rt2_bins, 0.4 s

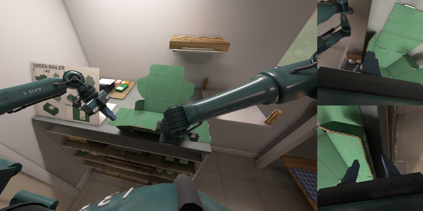R 402 51 62, 41 19 -89, -91 0 -42, 56. L 411 293 99, 0 -52 -85, 100 -1 1, 0. Base. Head 12 40. Camera 113 17 461, 75 16 -64, 20 -98 0

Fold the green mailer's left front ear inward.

0 134 128 114 128 128 128 125 109 126 115 137 128 128 255 128 128 128 128 128
